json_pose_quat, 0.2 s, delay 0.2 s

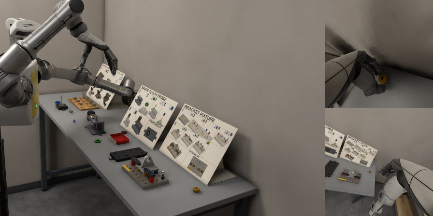R 398 -395 542, 0 0 -100, 100 0 0, 104, tips 9 -10 133, 25 112 135, 7 113 135, -11 113 131. L 709 663 29, 0 0 -100, -32 -95 0, 35, tips 14 -25 134, 26 -77 136, 7 -76 136, -11 -44 71. Base. Camera 343 -1677 815, 23 92 -31, 97 -22 7
{"right": {"position": [0.398, -0.395, 0.542], "rotation": [0.001, -0.707, -0.707, 0.000], "gripper": 0.104, "thumb": [0.009, -0.010, 0.133], "index": [0.025, 0.112, 0.135], "middle": [0.007, 0.113, 0.135], "ring": [-0.011, 0.113, 0.131]}, "left": {"position": [0.709, 0.663, 0.029], "rotation": [0.002, -0.987, 0.161, -0.002], "gripper": 0.035, "thumb": [0.014, -0.025, 0.134], "index": [0.026, -0.077, 0.136], "middle": [0.007, -0.076, 0.136], "ring": [-0.011, -0.044, 0.071]}, "base": [0.000, 0.000, 0.000]}

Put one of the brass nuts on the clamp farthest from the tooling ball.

{"right": {"position": [0.400, -0.395, 0.541], "rotation": [0.002, -0.707, -0.707, 0.000]}, "left": {"position": [0.711, 0.663, 0.019], "rotation": [0.000, -0.987, 0.161, -0.002], "gripper": 0.036, "thumb": [0.015, -0.025, 0.134], "index": [0.026, -0.076, 0.136], "middle": [0.006, -0.076, 0.136], "ring": [-0.011, -0.043, 0.070]}}
